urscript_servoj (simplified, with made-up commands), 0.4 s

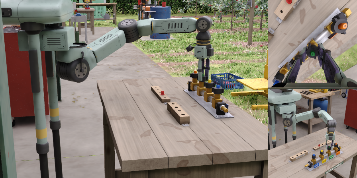R joints -48 113 95 70 67 94 -166, 820 127 119, 1 0 -100, 58 82 0, 33. Torso joints 607. Base. Camera 473 -1619 518, 1 97 -26, 100 -1 -1
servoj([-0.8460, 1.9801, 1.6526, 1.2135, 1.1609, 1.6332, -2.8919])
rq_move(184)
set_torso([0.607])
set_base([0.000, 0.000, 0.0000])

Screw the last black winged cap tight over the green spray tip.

servoj([-0.8463, 1.9483, 1.6122, 1.2098, 1.2017, 1.6635, -2.4113])
rq_move(206)
set_base([0.000, 0.000, 0.0005])
